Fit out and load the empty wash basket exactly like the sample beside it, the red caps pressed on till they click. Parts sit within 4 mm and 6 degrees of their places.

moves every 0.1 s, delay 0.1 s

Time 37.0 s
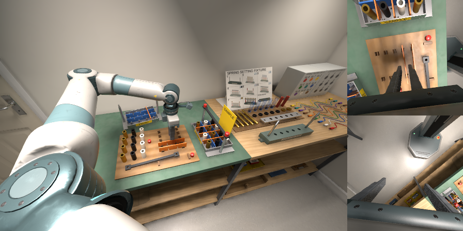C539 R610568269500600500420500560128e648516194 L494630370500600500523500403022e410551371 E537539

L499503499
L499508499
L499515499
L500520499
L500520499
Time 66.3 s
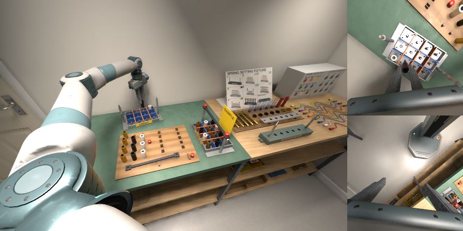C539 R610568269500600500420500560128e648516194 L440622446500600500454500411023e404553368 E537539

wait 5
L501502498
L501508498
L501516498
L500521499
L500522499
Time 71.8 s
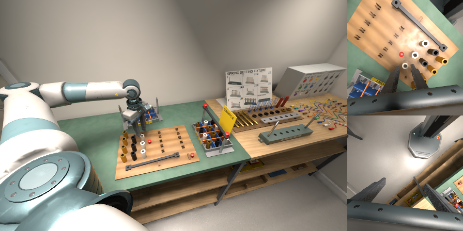C539 R611569269500600500420500560128e648516195 L452628377500600500454500411038e373554345 E537539

L500518498
L500518498
L500514499
L500509499
L500505499
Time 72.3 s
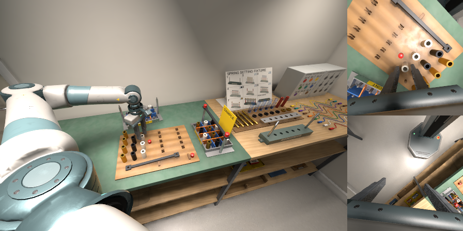C539 R611569269500600500420500560128e648516195 L452635376500600500454500411038e374554345 E537539

hold
L500501499
hold
L500499499500500500477
L500499499
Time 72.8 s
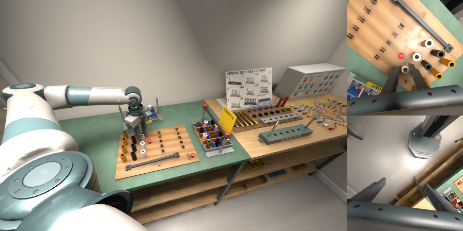C539 R611569269500600500420500560128e648516195 L452636376500600500454500411038e374555346 E537539

hold
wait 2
L500495498
L500488498501500500490
L500475499
L498463502
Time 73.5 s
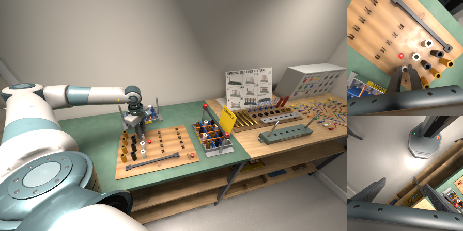C539 R611569269500600500420500560128e648516195 L452634376500600500454500411023e374555345 E537539

L493458517500500500500
L487461533
L481471550
L478481559
L476489565
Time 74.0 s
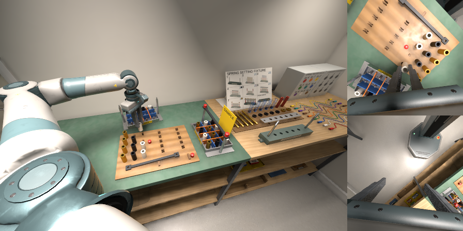C539 R611569269500600500420500560128e648516195 L448620388500600500454500411023e373553345 E537539

L475493566
Re500500500 L474497567e519498518
L474499567
L474500567
L474501566
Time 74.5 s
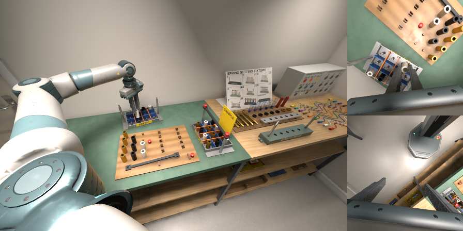C539 R611568269500600500420500560128e648516194 L438618415501600499454499411023e379552351 E537539

L476503563
L479506556
L484508543
L489508528
L494506515
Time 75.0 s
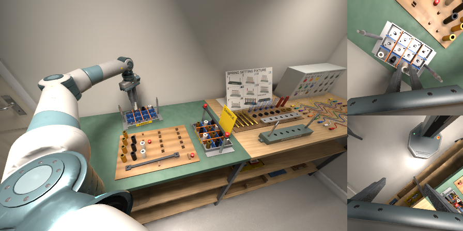C539 R610568269500600500420500560128e648516194 L429621439500600499454500411023e393553361 E537539

hold
hold
hold
hold
L500504499
L500509499
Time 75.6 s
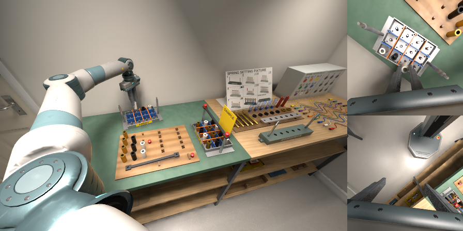C539 R610568269500600500420500560128e648516194 L428622441500600500454500411023e394553362 E537539

L500517499
L500522499
L500523498
L500520498
L500517498
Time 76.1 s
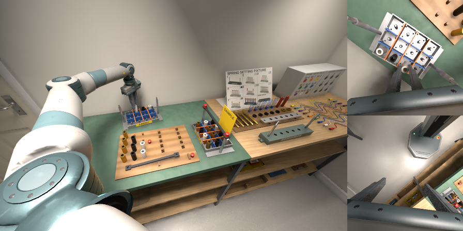C539 R610568269500600500420500560128e648516194 L428630441500600500454500411023e394556362 E537539

L500515498
L500513498
L500510498
hold
hold
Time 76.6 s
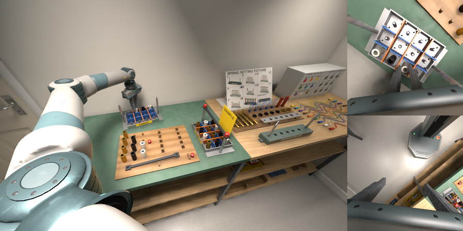C539 R610568269500600500420500560128e648516194 L428636441500600500454500411023e395558362 E537539

hold
L500500499
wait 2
L500500499500500500510
L500499499
L500495499
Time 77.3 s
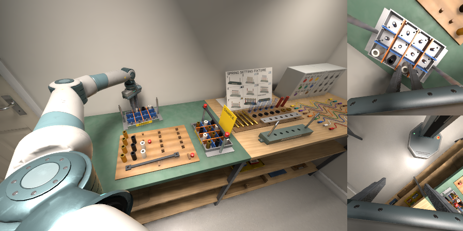C539 R610568269500600500420500560128e648516194 L428636441500600500454500411031e395558363 E537539

L500489498
L501478494
L502470488500500500505
L505467472
L507472456
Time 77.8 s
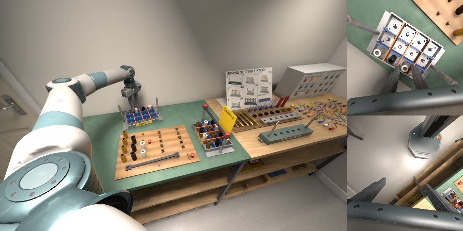C539 R610568269500600500420500560128e648516194 L428631440500600500454500411038e393556362 E537539

L509480442
L511489435
L511496431
L512501430
L512503430
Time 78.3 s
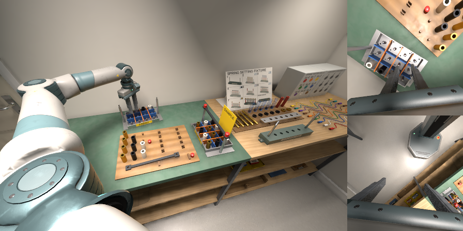C539 R610568269500600500420500560128e648516194 L432624419499600501454501411038e379554351 E537539

L512504430
L512504430
L512505431
L512505435
L510505442
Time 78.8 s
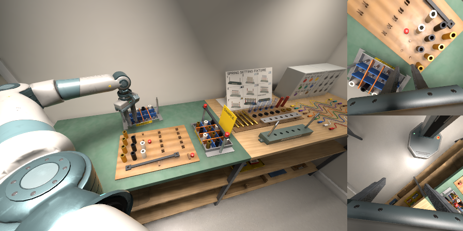C539 R611568269500600500420500560128e648516195 L436626391499600501454501411038e369552340 E537539

L508504454
L506502468
L503501481
hold
hold
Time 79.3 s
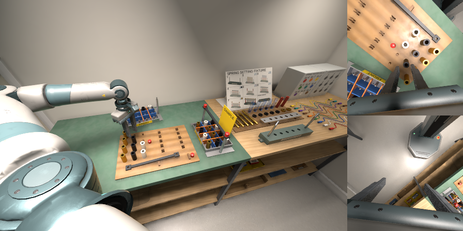C539 R611568269500600500420500560128e648516195 L439627374500600500454500411038e365551335 E537539

hold
hold
L500502499
L500507499
L500514499
L500519498
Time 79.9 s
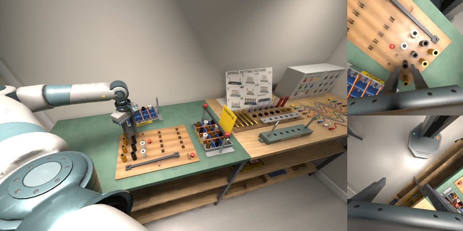C539 R611568269500600500420500560128e648516195 L439628374500600500454500411038e365551335 E537539

L501518498
L501514498
L501509499
L500505499
hold
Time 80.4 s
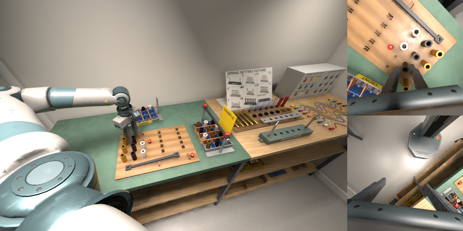C539 R611568269500600500420500560128e648516195 L440635373500600500454500411038e365552336 E537539

hold
hold
L500500499501500500477
hold
hold
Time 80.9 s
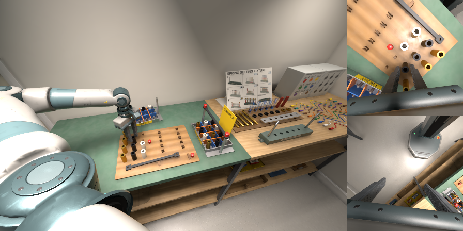C539 R611568269500600500420500560128e648516195 L440636374500600500454500411023e365552336 E537539

hold
L500498498
L500493498
Re500500502 L500483498e499503498
L500468499
L498459508
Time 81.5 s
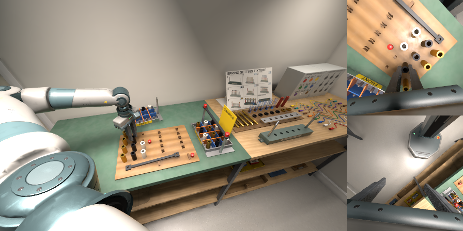C539 R611568269500600500420500560128e648516194 L440634373500600500454500411023e365552335 E537539

L495455524
L491463541
L488474556
L486485564
L485492567
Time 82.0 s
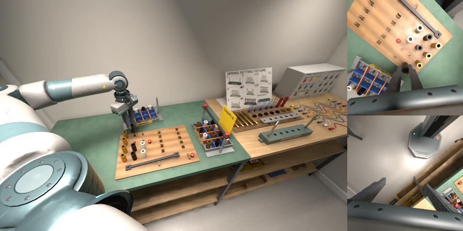C539 R611569269500600500420500560128e648516195 L437620385500600500454500411023e367552337 E537539

L482497568
L479500567
L475502566
L472504564
L469506560
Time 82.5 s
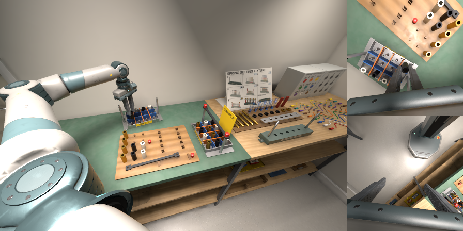C539 R611569269500600500420500560128e648516194 L430619412500600499454500411023e375553347 E537539

L467507554
L470506544
L476504532
L484502520501500501500
Le507498507
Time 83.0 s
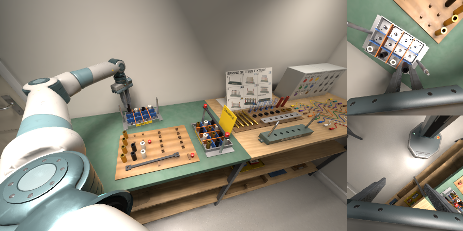C539 R611568269500600500420500560128e648516194 L418621433501600499454500411023e384554355 E537539

hold
L499499500
hold
hold
L500503498
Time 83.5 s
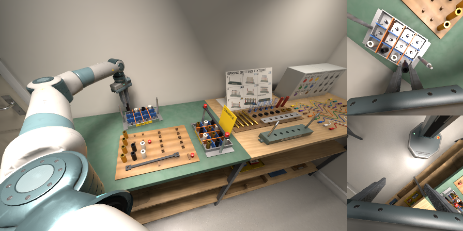C539 R611569269500600500420500560128e648516194 L416622436500600500454500411023e385553356 E537539

L500509498
L500517498
L500522498
L501522498
L501519498
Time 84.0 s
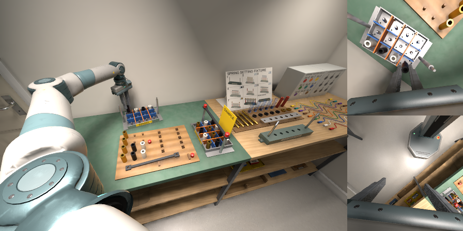C539 R611569269500600500420500560128e648516194 L416627436500600500454500411023e386555356 E537539

L501517499
L500515499
L500513498
L500509499
hold
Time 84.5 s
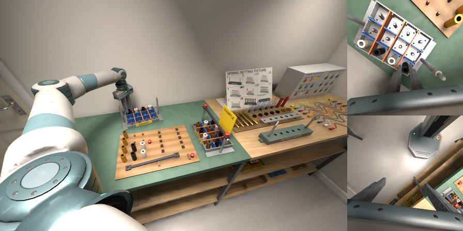C539 R611569269500600500420500560128e648516194 L416635436500600500454500411023e386556356 E537539

hold
hold
hold
L500500499500500500510
L500499499500500500509
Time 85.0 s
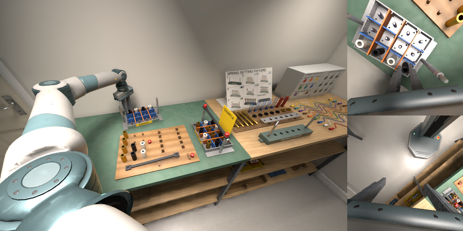C539 R610569269500600500420500560128e648516195 L416636436500600500454500411023e386557357 E537539

L500495499
L500488498
L503478494
L508470488500500500505
L520468475
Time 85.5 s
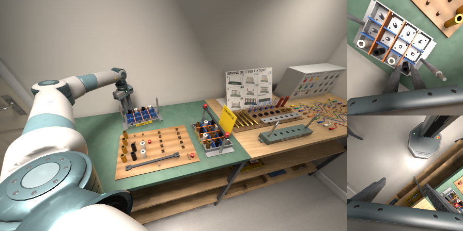C539 R611569269500600500420500560128e648516194 L416634436500600500454500411032e386556356 E537539

L531472462
L538481452
L541489446
L539495442
L536499438
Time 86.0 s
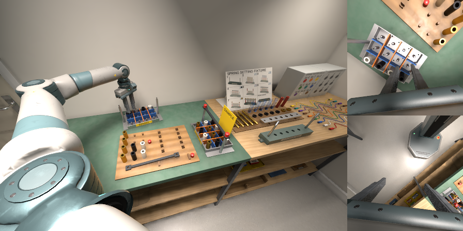C539 R611569269500600500420500560128e648516194 L428624422500600501454500411038e379554351 E537539

L529502434
L524503431
L518503429
L514503428
L510504428
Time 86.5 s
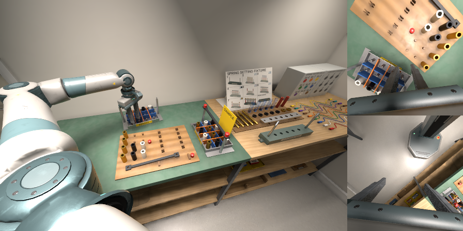C539 R610569269500600500420500560128e648516194 L439625396499600501454501411038e372553344 E537539

L508505429
L505505433e484500480
Re500503501 L503504439e486501481
L501503452
L500502465
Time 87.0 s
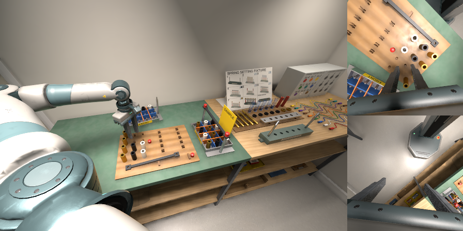C539 R611568269500600500420500560128e648516195 L443626369500600501454501411038e365551335 E537539

L500501480
hold
L500500496
hold
hold
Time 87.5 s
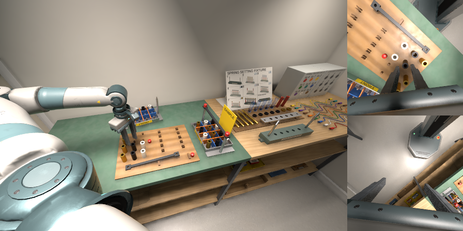C539 R611568269500600500420500560128e648516195 L443627361500600500454500411038e363551332 E537539

hold
L500502498
L500507498
L500514498
L500519499
L500518499
L500514499
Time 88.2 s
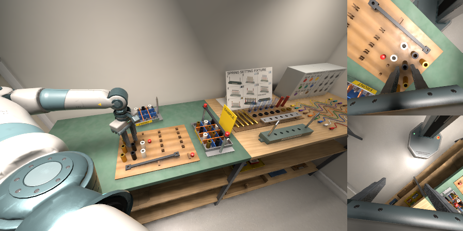C539 R611568269500600500420500560128e648516195 L443631360500600500454500411038e363551333 E537539

L500509498
L500506498
hold
hold
hold
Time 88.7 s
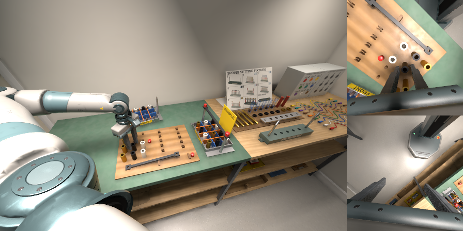C539 R611568269500600500420500560128e648516195 L443635360500600500454500411038e364551333 E537539

L500499499500500500477
hold
hold
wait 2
L500495499
L500489499
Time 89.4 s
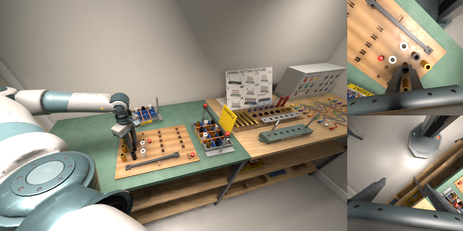C539 R611568269500600500420500560128e648516195 L443635360500600500454500411023e364552333 E537539

L500475499
L501463502
L503458517
L506461535
L510471552
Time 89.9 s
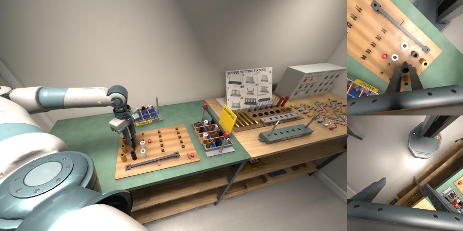C539 R611568269500600500420500560128e648516195 L443626362500600500454500411023e363551333 E537539

L512480562
L513488567501500500500e529502535
L512492569e531501536
Re500498501 L512496569e534499535
L512498569
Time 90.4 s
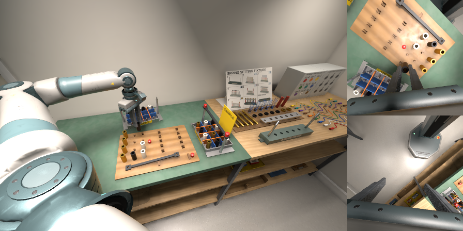C539 R611568269500600500420500560128e648516194 L447618386500600499454499411023e373553345 E537539

L513498570
L513499570
L513500570
L512502569
L511504565
